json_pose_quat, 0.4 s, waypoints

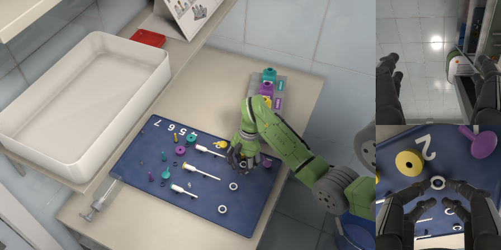R 420 -289 869, 4 17 -98, -97 25 0, 21, tips 18 -19 147, 18 18 147, -18 13 145, -18 -12 145. L 468 360 956, 0 0 -100, 0 -100 0, 126, tips 18 74 147, 18 -74 147, -18 -74 147, -18 74 147. Base. Camera 189 321 1873, 37 -52 -77, -86 -51 -7
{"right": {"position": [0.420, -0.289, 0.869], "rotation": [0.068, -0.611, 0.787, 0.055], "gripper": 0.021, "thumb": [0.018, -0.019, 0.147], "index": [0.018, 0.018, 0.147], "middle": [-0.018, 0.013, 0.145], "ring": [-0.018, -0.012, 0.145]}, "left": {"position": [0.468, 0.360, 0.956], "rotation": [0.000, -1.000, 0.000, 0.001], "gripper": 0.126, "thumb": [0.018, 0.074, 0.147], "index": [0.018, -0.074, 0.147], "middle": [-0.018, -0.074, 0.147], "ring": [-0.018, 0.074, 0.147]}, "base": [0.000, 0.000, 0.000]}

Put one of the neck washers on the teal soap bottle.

{"right": {"position": [0.485, -0.400, 0.957], "rotation": [0.066, -0.473, 0.878, 0.045], "gripper": 0.006, "thumb": [0.018, -0.015, 0.146], "index": [0.018, 0.012, 0.145], "ring": [-0.018, -0.011, 0.145]}, "left": {"rotation": [0.000, -1.000, 0.000, 0.000]}}
